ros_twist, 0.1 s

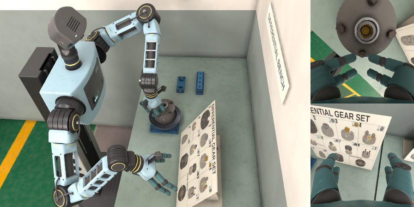R 469 -340 260, 69 19 -70, 27 -96 0, 112, tips 18 -66 131, 19 65 131, -19 65 132, -19 -66 131. L 349 45 126, 0 0 -100, 79 -61 0, 21, tips 19 19 109, 19 -19 109, -19 -19 109, -19 18 109. Base. Camera 576 -836 1223, -16 64 -75, 99 14 -8

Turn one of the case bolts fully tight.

right_twist: {linear: {x: 0.000, y: 0.000, z: 0.000}, angular: {x: 0.00, y: 0.00, z: 0.00}}
right_gripper: {position: 0.111}
right_thumb: {thumb_x: 0.000, thumb_y: 0.000, thumb_z: 0.000}
right_index: {index_x: 0.000, index_y: 0.000, index_z: 0.000}
right_middle: {middle_x: 0.000, middle_y: 0.000, middle_z: 0.000}
right_ring: {ring_x: 0.000, ring_y: 0.000, ring_z: 0.000}
left_twist: {linear: {x: -0.001, y: 0.003, z: -0.006}, angular: {x: 0.03, y: 0.03, z: 0.03}}
left_gripper: {position: 0.022}
left_thumb: {thumb_x: 0.000, thumb_y: 0.000, thumb_z: 0.000}
left_index: {index_x: 0.000, index_y: 0.000, index_z: 0.000}
left_middle: {middle_x: 0.000, middle_y: 0.000, middle_z: 0.000}
left_ring: {ring_x: 0.000, ring_y: 0.000, ring_z: 0.000}
cmd_vel: {linear: {x: 0.000, y: 0.000}, angular: {z: 0.00}}
